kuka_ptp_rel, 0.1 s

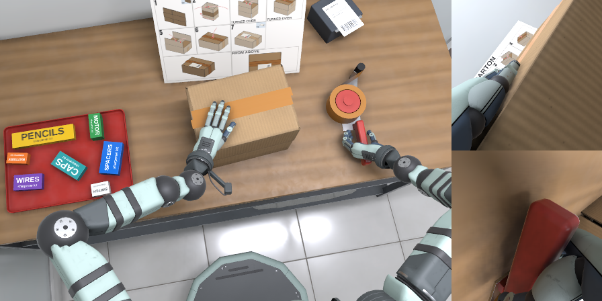R joints 105 53 0 89 -38 -1 -166, 518 -405 21, 82 -23 -52, 4 93 -36, 41, tips 12 12 104, 17 65 105, 3 67 105, -10 68 102. L joints 96 32 60 110 9 45 -66, 553 16 145, 38 -19 -90, -80 41 -43, 25, tips 46 -87 63, 22 -121 81, 3 -130 85, -15 -122 81. Torso joints 781. Base. Camera 231 59 1222, 25 -5 -97, -18 -98 1

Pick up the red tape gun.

R: PTP_REL {A1 -0.27, A2 0.08, A3 0.14, A4 -0.49, A5 -0.10, A6 -0.61, A7 0.39}
R: GRIP(42.3)
L: PTP_REL {A1 -0.01, A2 -0.03, A3 0.01, A4 -0.07, A5 0.02, A6 -0.05, A7 0.02}
L: GRIP(10.5)
